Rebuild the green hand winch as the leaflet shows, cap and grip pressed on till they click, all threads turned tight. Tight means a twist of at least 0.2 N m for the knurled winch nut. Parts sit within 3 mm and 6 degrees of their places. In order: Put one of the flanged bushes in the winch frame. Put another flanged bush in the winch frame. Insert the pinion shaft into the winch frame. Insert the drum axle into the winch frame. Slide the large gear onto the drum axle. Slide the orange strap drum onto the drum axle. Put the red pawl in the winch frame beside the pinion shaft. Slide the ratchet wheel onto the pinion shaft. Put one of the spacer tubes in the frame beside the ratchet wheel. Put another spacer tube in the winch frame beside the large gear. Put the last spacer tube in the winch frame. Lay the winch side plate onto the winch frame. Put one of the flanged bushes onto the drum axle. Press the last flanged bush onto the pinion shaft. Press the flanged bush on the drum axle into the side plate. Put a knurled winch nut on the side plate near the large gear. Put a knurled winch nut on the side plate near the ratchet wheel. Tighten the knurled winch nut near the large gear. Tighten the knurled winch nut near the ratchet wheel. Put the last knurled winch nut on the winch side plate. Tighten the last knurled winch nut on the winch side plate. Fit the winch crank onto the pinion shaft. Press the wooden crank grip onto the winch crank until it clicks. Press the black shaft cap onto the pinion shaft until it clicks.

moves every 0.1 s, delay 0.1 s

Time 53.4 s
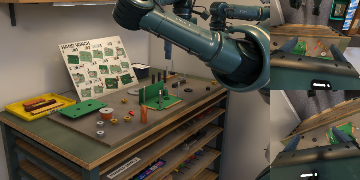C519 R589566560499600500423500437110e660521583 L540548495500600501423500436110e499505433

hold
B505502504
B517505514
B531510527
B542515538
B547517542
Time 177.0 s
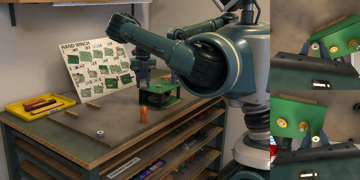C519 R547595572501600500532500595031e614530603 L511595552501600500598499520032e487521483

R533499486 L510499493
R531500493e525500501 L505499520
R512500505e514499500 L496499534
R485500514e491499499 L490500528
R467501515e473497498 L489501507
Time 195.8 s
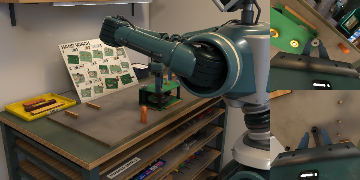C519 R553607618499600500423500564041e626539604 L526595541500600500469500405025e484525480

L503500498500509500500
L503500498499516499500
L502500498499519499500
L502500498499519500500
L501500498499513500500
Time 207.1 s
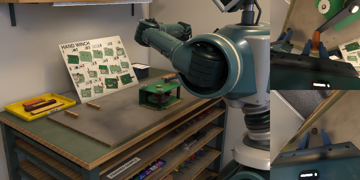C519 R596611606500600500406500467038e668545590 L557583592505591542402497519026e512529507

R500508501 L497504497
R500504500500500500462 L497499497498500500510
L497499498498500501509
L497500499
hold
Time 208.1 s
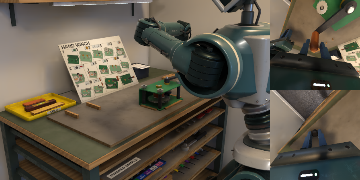C519 R596612607500600500406500467021e668545590 L555579591505591540402497519035e511527506

R491457494500499500500 L491466475497500500500
R483451489500498500500 L485470457494500500510e474475474
R474453483500497500500 L480480445493499500500
R466458479500495500500 L478489439492499500500
R462463476499495500500e462479518 L477494438492500500500
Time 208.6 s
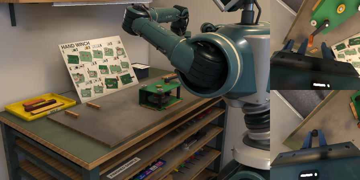C519 R585587599499600501407500462021e660541595 L547566568504595532402498518045e497517492

R460466475499495500500 L477496438492500500500
R458470473500495500500 L477498437491500500500
R456477471500495500500 L477500436491500500500e475497456
R453484471500494500500 L477502437491500501500e477498454
R452491470500493500500 L478504437491500501500e480502454
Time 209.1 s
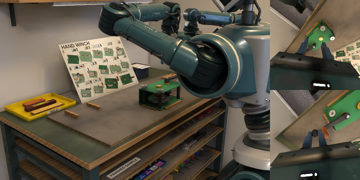C519 R561572584500600500412500453021e633528602 L534565534503598518402500518045e482515468

R452498469500493501500 L478506437491500501500e482505451
R453506469500494501500 L477507437492500501500e485508448
R462519475500495500500 L477508437492500501500e488511445
R473530483500497500500 L479509440492500501500e493512447
R486529492500498501500 L485511456493500501500e497510461
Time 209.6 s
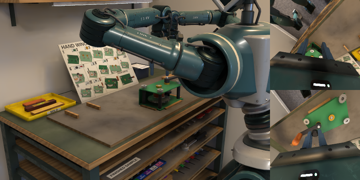C519 R539579570501600500417501444021e606525601 L521568500501600504402500518045e474519439

R496521498 L492512475
R501512500 L497508489
L499503496498500500500
hold
hold
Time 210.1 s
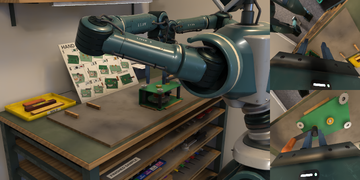C519 R538585569500600500418500443021e605528601 L519572493500600500402500518045e474522433

R500500501
R500502501
R500503501
R500504500
R500504500
R500503500
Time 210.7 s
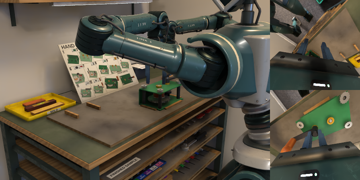C519 R538586569500600500418500443021e605529601 L519572493500600500402500518045e474522433

R500502500
hold
hold
hold
R500501500
R500503500
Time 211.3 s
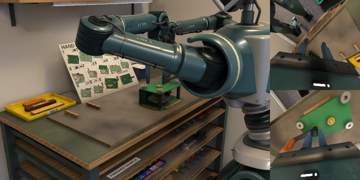C519 R538587570500600500418500443021e605529601 L519572493500600500402500518045e474522433

R500505500
R500506500
R501508500
R501511500
hold
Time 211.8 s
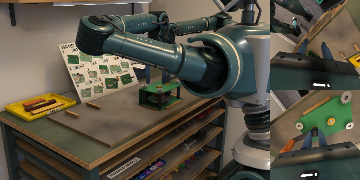C519 R538588569499600500418499443021e605530601 L519572493500600500402500518045e474522433

hold
R501506500
R501502500500500499510
R501501500500500499509
hold
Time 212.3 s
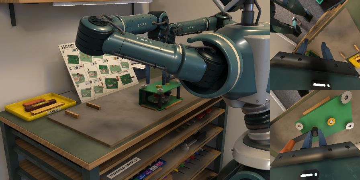C519 R538588569499600500418500443026e605530601 L519572493500600500402500518045e474522433

hold
R499497500
R499484501
R502469502
R514462509
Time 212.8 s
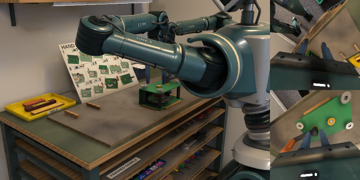C519 R538584570500600500418500443030e606527601 L519572493500600500402500518045e474522433

R528464518499500500515
R540472526e547495504
R547481531e554501502
R550490532e556510500
R551497533e555514496
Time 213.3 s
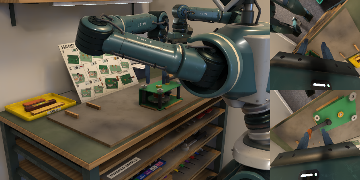C519 R557568582499600500418499443045e632527602 L519572493500600500402500518045e474522433

R551503534
R548508531
R534512522
R519513513
R508508506
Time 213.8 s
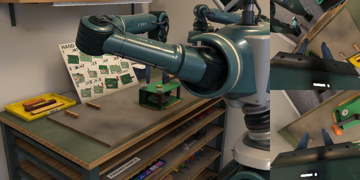C519 R581572597499600500418499443045e654536597 L519572493500600500402500518045e474522433

hold
hold
hold
hold
hold
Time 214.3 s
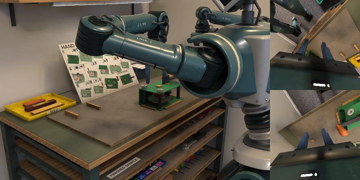C519 R582573598500600500418500443045e654536597 L519572493500600500402500518045e474522433

hold
hold
hold
hold
hold
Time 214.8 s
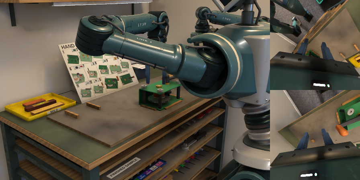C519 R582573598500600500418500443045e654536597 L519572493500600500402500518045e474522433

done
